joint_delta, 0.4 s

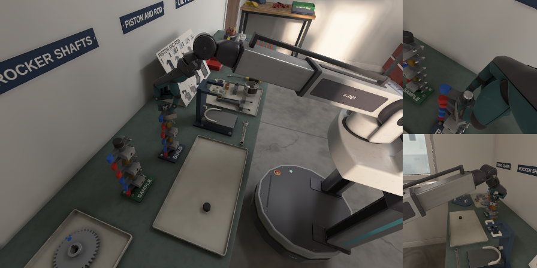R joints -19 104 211 13 -64 14, 776 330 236, -7 36 -93, 98 19 0, 7, tips 15 27 121, 16 64 122, 7 33 79, -8 30 71, -17 30 63. Torso joints 555. Base. Camera 499 749 624, 22 -66 -72, -93 -36 4

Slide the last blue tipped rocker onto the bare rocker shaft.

R500505501500495501493t501512496i502487497m500498494r500499494l501500496 B500500500
